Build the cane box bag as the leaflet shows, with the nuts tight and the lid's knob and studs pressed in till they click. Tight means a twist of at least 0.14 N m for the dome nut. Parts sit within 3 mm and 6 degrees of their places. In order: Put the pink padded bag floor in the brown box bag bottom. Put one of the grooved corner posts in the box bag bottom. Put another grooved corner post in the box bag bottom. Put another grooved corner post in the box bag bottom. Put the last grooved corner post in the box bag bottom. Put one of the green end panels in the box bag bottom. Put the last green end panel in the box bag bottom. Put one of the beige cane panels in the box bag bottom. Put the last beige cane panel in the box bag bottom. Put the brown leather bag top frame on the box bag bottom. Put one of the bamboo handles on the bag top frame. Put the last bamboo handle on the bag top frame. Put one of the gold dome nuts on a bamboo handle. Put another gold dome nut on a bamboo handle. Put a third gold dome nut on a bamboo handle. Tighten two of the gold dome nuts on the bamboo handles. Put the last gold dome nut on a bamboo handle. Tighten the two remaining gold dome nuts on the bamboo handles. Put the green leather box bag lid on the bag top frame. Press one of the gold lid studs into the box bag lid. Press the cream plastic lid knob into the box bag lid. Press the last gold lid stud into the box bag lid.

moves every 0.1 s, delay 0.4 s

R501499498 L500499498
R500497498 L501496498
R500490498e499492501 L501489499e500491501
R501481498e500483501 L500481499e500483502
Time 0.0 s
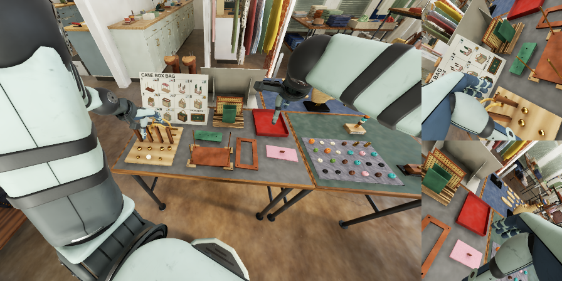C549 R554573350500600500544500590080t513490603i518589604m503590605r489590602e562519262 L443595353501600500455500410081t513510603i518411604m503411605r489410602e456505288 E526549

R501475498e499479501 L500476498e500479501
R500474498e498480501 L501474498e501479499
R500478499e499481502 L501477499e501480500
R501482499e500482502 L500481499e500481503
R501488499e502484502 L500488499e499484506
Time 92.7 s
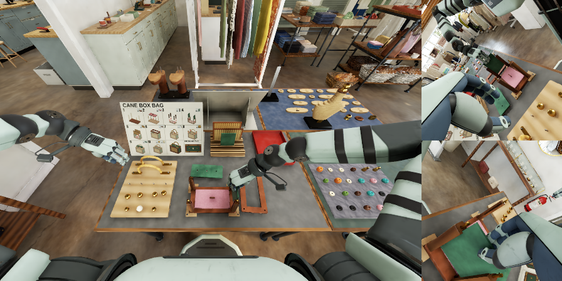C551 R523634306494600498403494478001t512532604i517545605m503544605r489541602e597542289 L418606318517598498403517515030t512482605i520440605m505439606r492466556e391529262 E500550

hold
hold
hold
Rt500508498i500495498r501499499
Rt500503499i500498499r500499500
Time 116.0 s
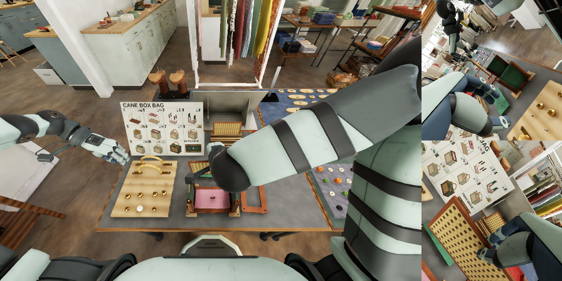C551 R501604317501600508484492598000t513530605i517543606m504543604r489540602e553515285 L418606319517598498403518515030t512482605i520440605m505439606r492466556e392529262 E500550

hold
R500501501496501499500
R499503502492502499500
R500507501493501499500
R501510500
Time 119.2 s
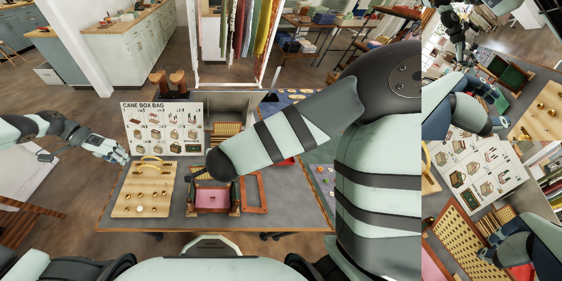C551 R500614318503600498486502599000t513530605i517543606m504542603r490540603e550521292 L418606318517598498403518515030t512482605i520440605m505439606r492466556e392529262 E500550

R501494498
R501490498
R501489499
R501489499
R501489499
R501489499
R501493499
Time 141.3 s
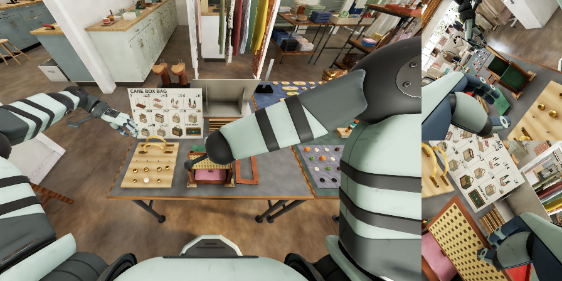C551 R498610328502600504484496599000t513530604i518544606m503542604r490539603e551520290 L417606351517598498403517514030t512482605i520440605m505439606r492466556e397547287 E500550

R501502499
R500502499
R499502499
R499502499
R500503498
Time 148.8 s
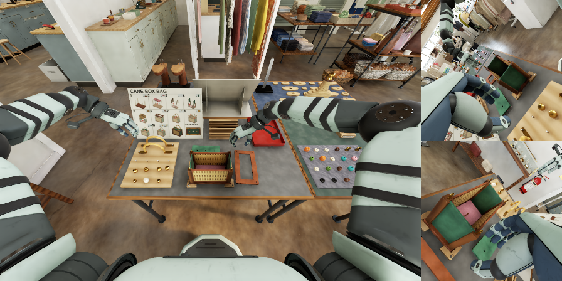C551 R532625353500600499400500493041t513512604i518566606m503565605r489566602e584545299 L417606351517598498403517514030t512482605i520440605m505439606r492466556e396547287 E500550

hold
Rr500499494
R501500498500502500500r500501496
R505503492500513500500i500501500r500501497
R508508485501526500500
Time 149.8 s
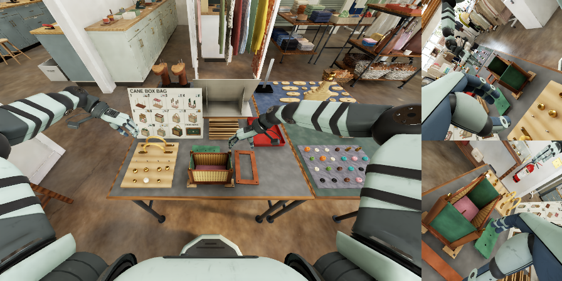C551 R534627350500600500401500513080t512489603i520590604m505589605r491534556e590544295 L417606350517598498403518514030t512482605i520440605m505439606r492466556e397547287 E500550

R509522483501532500500
R510522483501532500500
R510522483500532499500
R509521483500532499500e490510514
R509521483500532499500t500502500i500498500m500498500e482510520
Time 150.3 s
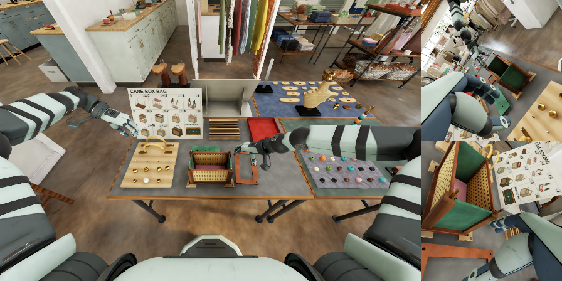C551 R539639341500600500427500568080t512489603i520589604m505589605r491534555e602549288 L417606351517598498403517514030t512482605i520440605m505439606r492466556e396547287 E500550

R509521483501531500500t500505501i500495501m500494500
R508519485501528500500t500508501i500492501m500491500
R505511491501518500500t500510501i500491501m500489500
Rt500511500i500489500m500489500
Rt500511500i500489500m500489500
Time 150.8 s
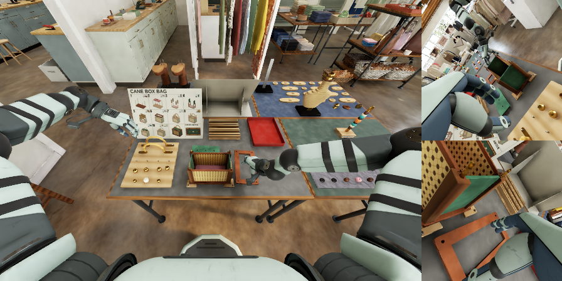C551 R544651332500600499480501598080t512490603i520589604m505589605r491534555e598554294 L417606351517598498403517514030t512482605i520440605m505439606r492466556e396547287 E500550

Rt500511500i500489500m500489500
Rt500506500i500495500m500495500
Rt500506500i500495500m500495500
Rt500503500i500499500m500499500
Rt500507500i500497500m500497500r500500498
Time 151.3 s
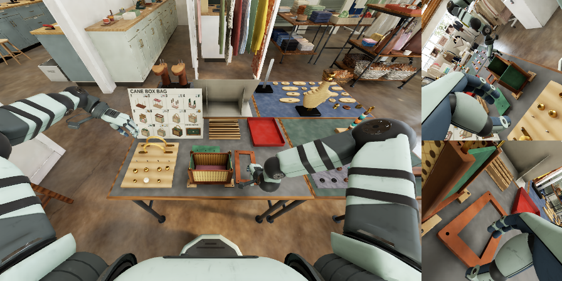C551 R546657328500600501507500600057t513504604i520574605m505574605r491534555e589557301 L417607351517598498403517514030t512482605i520440605m505439606r492466556e397547287 E500550

Rt500501500m500499500r501500500
R500506499i500499500
R498516498t500504500i500497500m500497500
R498522498t500501500i500498500m500499500r500500501
R498522498500500500500t500503500i500498500m500498500r499500500
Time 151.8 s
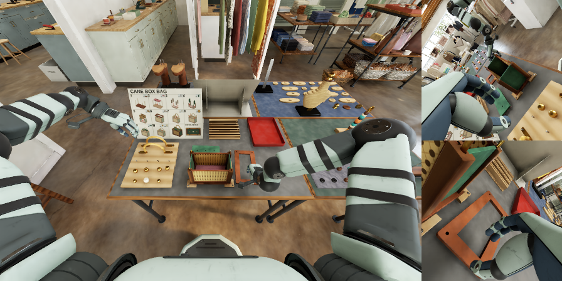C551 R546657328500600500507500600042t513513604i520567605m505567605r491534555e589556301 L417607351517598498403518514030t512482605i520440605m505439606r492466556e396547287 E500550

R500518498t500499500
R501514498
R501509499
hold
hold
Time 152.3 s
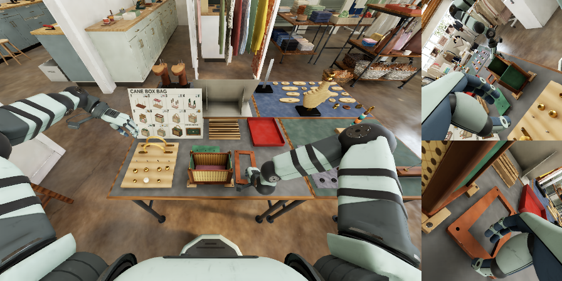C551 R545665328500600500507500600036t513515604i520564606m505564605r492534556e587563304 L417607351517598498403517514030t512482605i520440605m505439606r492466556e396547287 E500550

Rt500501500
Rt500503500i500497500m500497500
Rt500507500i500493500m500493500
R500502498t500511500i500490500m500490500
Rt500505500i500496500m500497500
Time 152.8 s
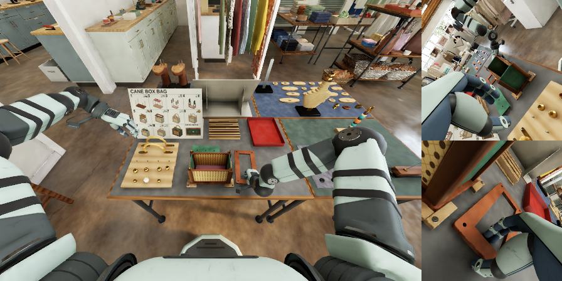C551 R545669328500600500507499600036t513514604i520563605m505564605r491534555e586566304 L417607351517598498403518514030t512482605i520440605m505439606r492466556e396547288 E500550

Rt501509498i500496499m500497499r500500499
Rt502516496i499493498m500494498r500500497
Rt502519495i499491498m500492497
hold
Rm499493498r500500498
Ri499492498m499492498r500500498
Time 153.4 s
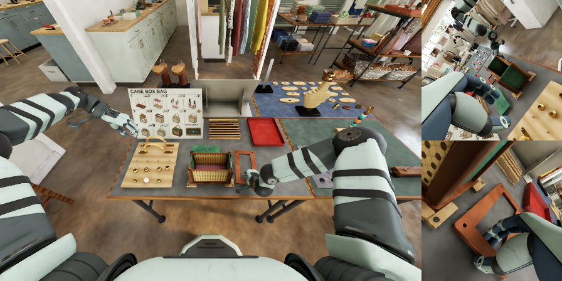C551 R545669328500600500507500600024t512520605i520557605m505556605r491534555e586566305 L417607351517598498403518514030t512482605i520440605m505439606r492466556e397547288 E500550

Rr500500498
Rm500492497r500500498
hold
R501492498r500501498
R501474498
R500455500
R500443499r500501498e504457486
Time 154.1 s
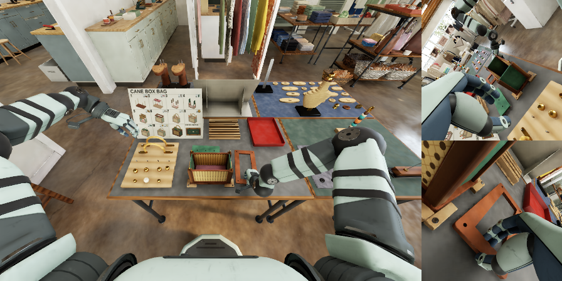C551 R545669328500600501507499600018t513524604i520555605m505555605r491534550e586566304 L417607351517598498403517514030t512482605i520440605m505439606r492466556e397547287 E500550

R500437499e505454480
R501437500
R499441501500497500500
R496449502500491500500
R492466503500483500500
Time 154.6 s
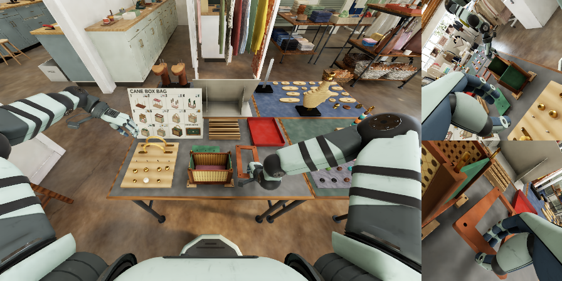C551 R545648327500600500507500600018t513524604i520555605m505555605r491536548e588552300 L417606351517598498403517514030t512482605i520440605m505439606r492466556e396546287 E500550

R487485505501474500500
R485496507501468500500
R484500508501466501500e524525493
R484500507501466501500e517523497
R484499506501466501500
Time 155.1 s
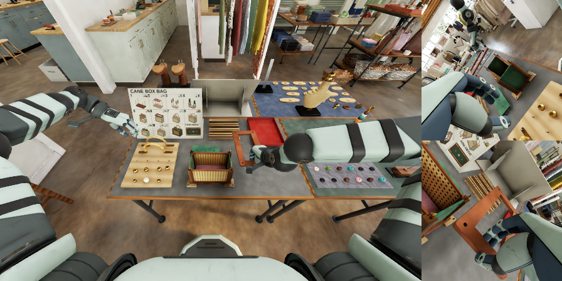C551 R542623329500600500488500599018t513524604i520555605m505555605r491536547e595535285 L417606351517598498403518514030t512482605i520440605m505439606r492466556e397547288 E500550

R483499507501466501500
R483500507501466502500
R483500507501467502500
R484501507501467501500
R484506506501467501500
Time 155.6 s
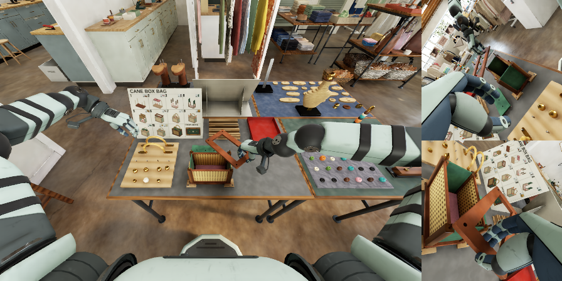C551 R533623333499600501431499572018t513524604i520555605m505555605r491536547e605544282 L417606351517598498403517514030t512482605i520440605m505439606r492466556e396547287 E500550

R485513506500468502500
R489513504500476502500
R495506501501489501500
R499501499501497501500
hold
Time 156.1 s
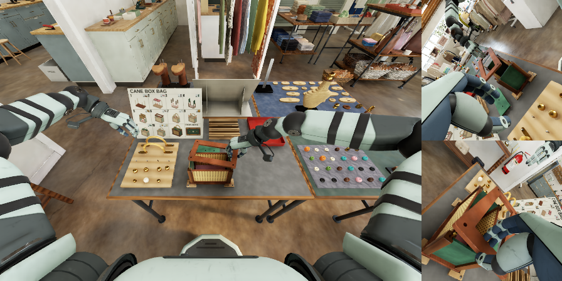C551 R523625338497600501402497517018t513524604i520555605m505555605r491536547e598546291 L417606351517598498403517514030t512482605i520440605m505439606r492466556e396547287 E500550

hold
R501499499
hold
R501500499500500501500
R502501499500500503500
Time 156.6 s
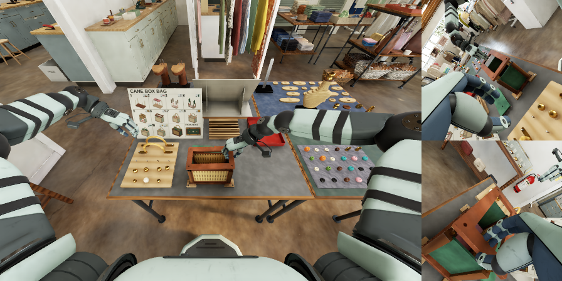C551 R521628339495600501400495500018t513524604i520555605m505555605r491536547e592548296 L417606351517598498403517514030t512482605i520440605m505439606r492466556e396546287 E500550

R502503499501501503500
R501504499501501502500
hold
R501501499500500501500
hold
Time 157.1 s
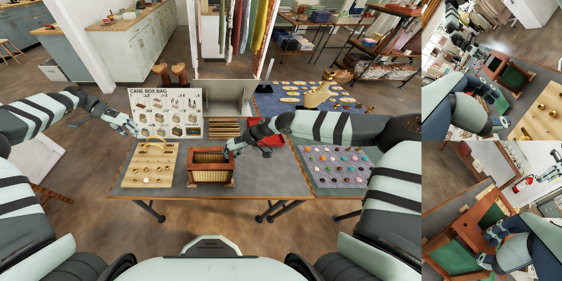C551 R522628339493600501400493501018t513524604i520555605m505555605r491536547e593549296 L417606351517598498403518514030t512482605i520440605m505439606r492466556e396547287 E500550

hold
hold
R500499499501499500500
hold
Rt500514496m499491496
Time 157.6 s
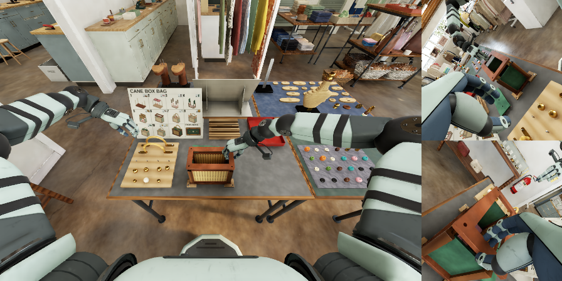C551 R521630339492600501400491501018t513524604i520555605m505555605r491536547e594550295 L417606351517598498403517514030t512482605i520440605m505439606r492466556e396547287 E500550

R500499499
hold
hold
R501498499
R501496499
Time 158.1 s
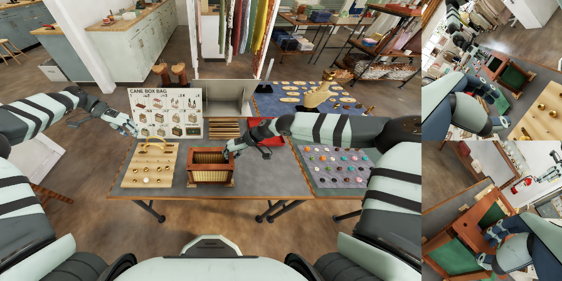C551 R521630339492600502400492500018t512524604i520555605m505555605r491536547e594550296 L417606351517598498403517514030t512482605i520440605m505439606r492466556e396547287 E500550

hold
hold
hold
R500500498500500501500
R500501498499501501500
hold
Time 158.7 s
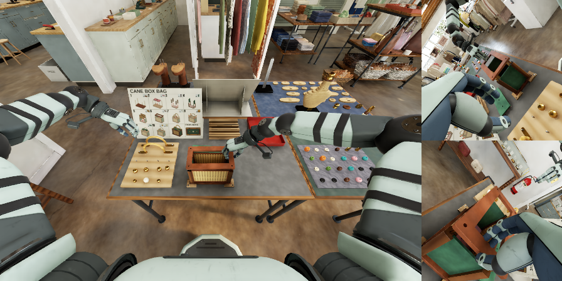C551 R521629339492600502400492500018t512524604i520555605m505555605r491536547e593550295 L417606351517598498403517514030t512482605i520440605m505439606r492466556e396547287 E500550

hold
hold
hold
R501500499501501501500
hold
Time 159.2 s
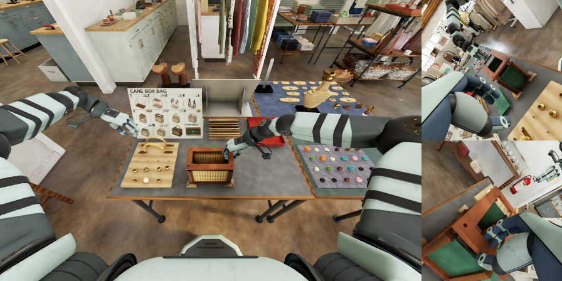C551 R521629339491600501400491501018t512524604i520555605m505555605r491536547e594550296 L417606351517598498403517514030t512482605i520440605m505439606r492466556e396547287 E500550

R501499499
hold
hold
hold
hold
R501500498
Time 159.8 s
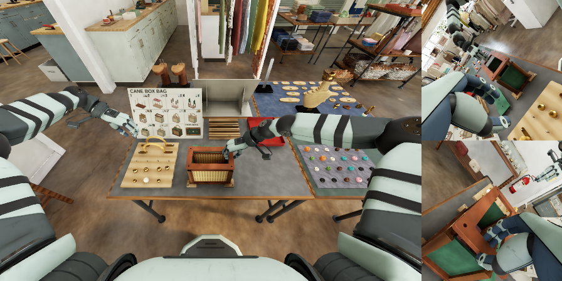C551 R521629339491600502400491502018t512524604i520555605m505555605r491536547e594550295 L417606351517598498403517514030t512482605i520440605m505439606r492466556e396547287 E500550

R501501498
R501502498
R501502499
R501503499
R501503499
R501502499
R500501499
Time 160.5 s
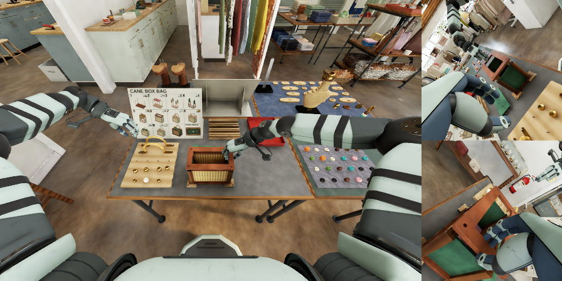C551 R521630339491600502400491502018t512524604i520555605m505555605r491536547e594551295 L417606351517598498403517514030t512482605i520440605m505439606r492466556e396547287 E500550

hold
hold
hold
R501501498
R501503498
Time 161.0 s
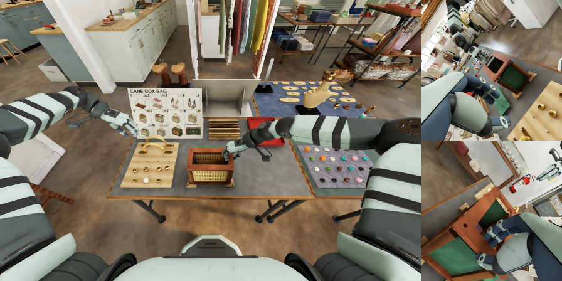C551 R521632339491600502400491502018t512524604i520555605m505555605r491536547e594551296 L417606351517598498403517514030t512482605i520440605m505439606r492466556e396547287 E500550

R501504499e499506503
R501504499e501507502
R501504499t502514496m500491495
R500503499
R500503499
R500504499t501510497i499494498m500493497
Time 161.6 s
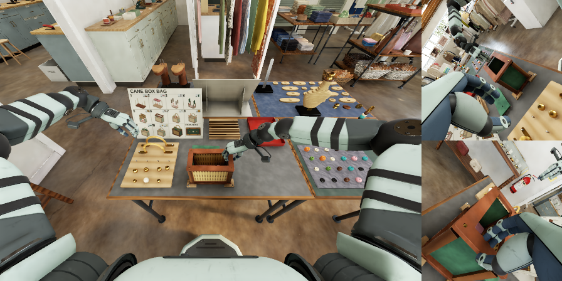C551 R521634339491600502400491502018t512524604i520555605m505555605r491536547e594553296 L417606351517598498403517514030t512482605i520440605m505439606r492466556e396547287 E500550

Rt500504499i500498499m500498499
Rt500499500i500501500m500500501
Rm500501500
R501500499t500499500i500501500m500501500
Ri500501500m500501500
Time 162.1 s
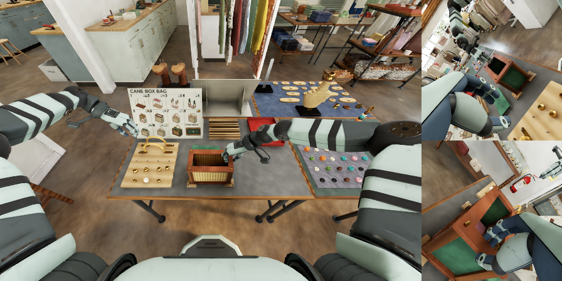C551 R521636339491600502400491502019t512523604i520555605m505555605r491536547e594554297 L417606351517598498403517514030t512482605i520440605m505439606r492466556e396547287 E500550

Rt500497500i500503500m500503500
Rt500493500i500507500m500507500r500499502
Rt501493500r500498505
Rt501495500r500498506
Rr500499505
Rr500500504
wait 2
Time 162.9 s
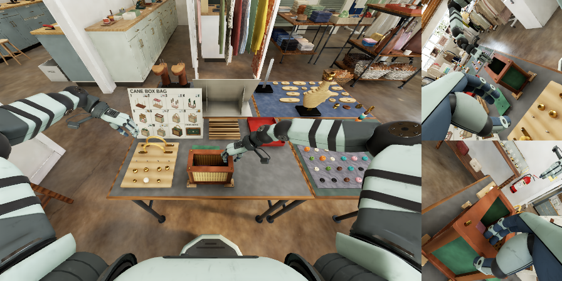C551 R521636339490600502400490502032t512517604i520562605m505562605r491535549e594555297 L417606351517598498403517514030t512482605i520440605m505439606r492466556e396547287 E500550

hold
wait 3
R502481499t500503500i500497500m500497500 L502509504500487502500
R508464500t500504500i500498500m500498500 L502518510500473503500
R526463504500498501500t500501500i500499500m500499500 L502521511500468503500
R545470508499496502500t500501500i500499500m500499500 L502521511500468503500
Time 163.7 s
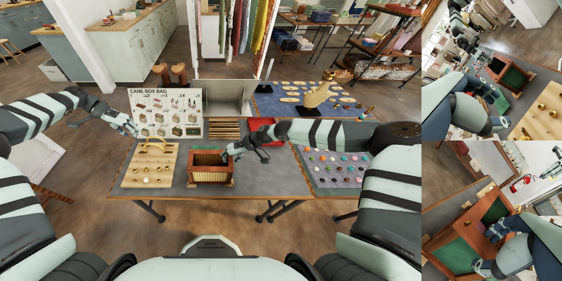C551 R521636339490600502400490502036t512515604i520563605m505564605r491534555e594555297 L417606351517598498403517514030t512482605i520440605m505439606r492466556e396547287 E500550

R557476511499496502500t501507499i500496499m500496499r500500499 L503521513499468504500
R561480512499496502500t500500501i500499500m500499500r500500501 L504521514499468504500
R561482512499496502500t500502500i500499500m500499500 L503522514499468503500
R559482511499496502500t499497501i500501501m500501501 L502521513499468503500
R558481511499495502500t500499500 L502522513498468503500
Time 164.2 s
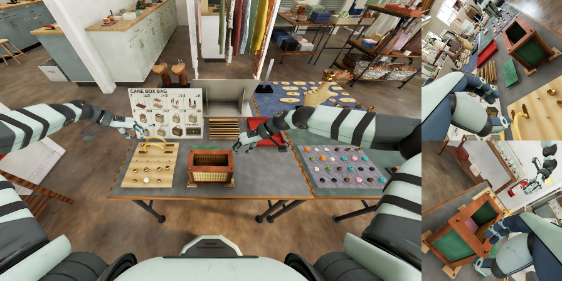C551 R535620342489599501401489499031t513517604i520561605m505561605r491534555e600548290 L418617357512599504407513465030t512482605i520440605m505439606r492466556e393545283 E500550

R557481511499495501500 L502521513498468502500e506506511
R548485509500497501500 L502521514498468502500e509508515
R536489507500497501500 L502521514498468502500t500499500m500501500
R520494503 L502521513498469502500i500501500
R506498500 L502519512498472501500
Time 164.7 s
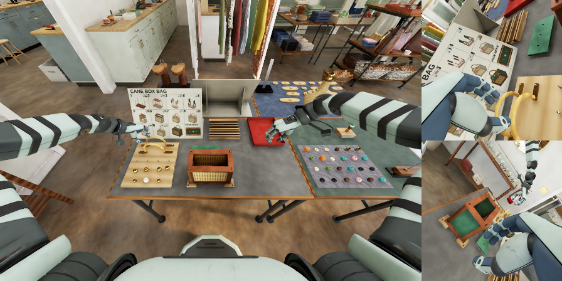C551 R568610348484599498402484491029t513518604i520560606m505560605r491534556e603545285 L419629365504600504444506417030t512482605i520440605m505439606r492466556e392546283 E500550

L501511507499483500500
L500503501500494500500
hold
hold
hold
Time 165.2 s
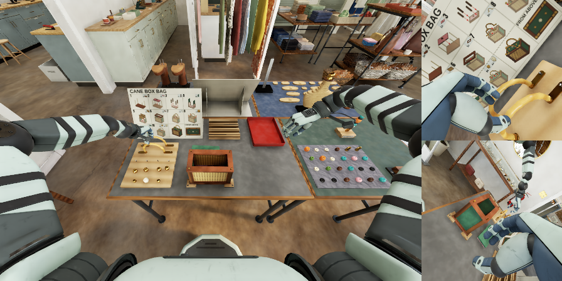C551 R581606351483598498402482487029t513518604i520560606m505560605r491534556e600546288 L419640372500600500496500400028t512481605i520440605m505440606r492466556e400550292 E500550

hold
L499500500
R499500499 L499500500
hold
R499499499
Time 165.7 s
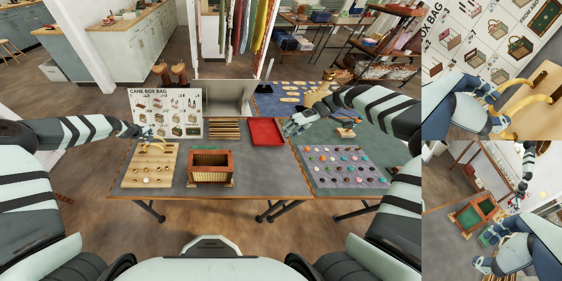C551 R581606351483599498402483487029t513518604i520560606m505560605r491534556e600545288 L419641373500600500499500400028t512481605i520441605m505440606r492466556e401550293 E500550

hold
hold
L499506496t500497500i500503500m500503500
L498513493t501495499i500502500m500503499
L499514494t500498500i500501500m500502500
L500511497t500498500i500501500m500502500
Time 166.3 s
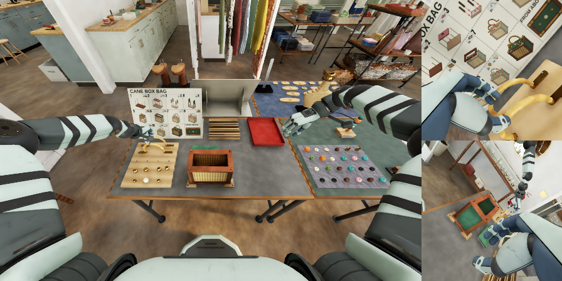C551 R580606351483599498402483487029t513518604i520560606m505560605r491534556e600546288 L419641373500600500498500400028t512481605i520441605m505440606r492466556e401550294 E500550

L500506498t500495499i500503499m500503499r500500499
L500501499t499500500i500501500m500501500r500499500
Lt500501500r500499500
Lt500499501i500502501m500503501r500500501
Lt500496500i500504500m500505500
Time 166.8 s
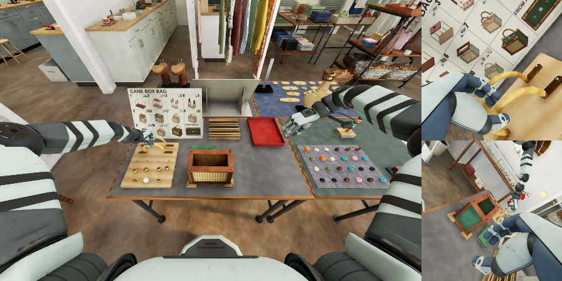C551 R580606351483599498402483487029t513518604i520560606m505560605r491534556e600546288 L419647371500600500498500400022t513478604i520443605m505443605r492466556e401553294 E500550

Li500505500m500505500
Lt500495500i500506500m500506500
Lt500496500i500505500m500505500
Lt500496500i500505500m500506500
Lt500501500i500506500m500501500
Lt500496499i500502500m500502499r500500499
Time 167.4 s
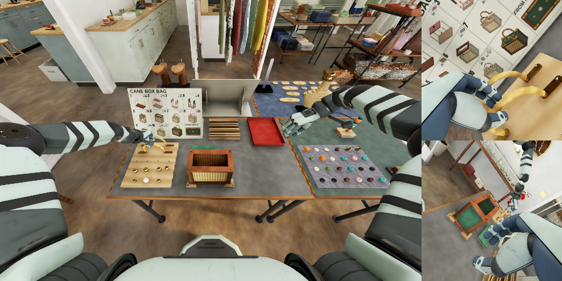C551 R580606351483599498402483487029t513518604i520560606m505560605r491534556e600546288 L419647371500600500498500400014t512474604i520447605m505448605r492466556e401553294 E500550

Lt501491497i499503498m500504497r500500498
Lt501485495i499504497m500505497r500500497
hold
Li499505498m500506498r500500498
Lt501488496i499506498r500500498
